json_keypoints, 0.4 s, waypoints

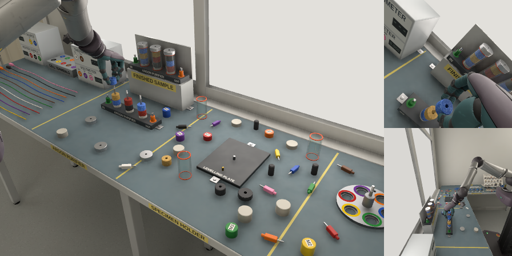R 586 292 135, 0 0 -100, 93 37 0, 22, tips 15 27 124, 24 65 126, 6 64 125, -10 43 56, -22 41 50. Base. Camera 103 -806 665, 51 66 -55, 78 -63 -4
{"arm": {"points": [586.0, 292.1, 255.0, 566.7, 284.0, 135.0, 605.8, 299.5, 135.0], "thumb": [15.4, 27.2, 124.1], "index": [24.3, 64.5, 125.5], "middle": [5.9, 64.0, 125.0], "ring": [-10.0, 42.6, 55.9], "little": [-21.7, 41.4, 50.4]}, "base": [0.0, 0.0, 0.000]}

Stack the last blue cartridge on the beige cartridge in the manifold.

{"arm": {"points": [587.0, 290.2, 251.9, 574.6, 284.8, 131.8, 600.3, 294.9, 131.9], "thumb": [16.2, 40.4, 121.1], "index": [22.3, 55.5, 122.5], "middle": [6.4, 57.9, 123.1], "ring": [-10.5, 42.1, 56.5], "little": [-21.4, 41.4, 50.4]}, "base": [-0.1, -0.2, 0.000]}
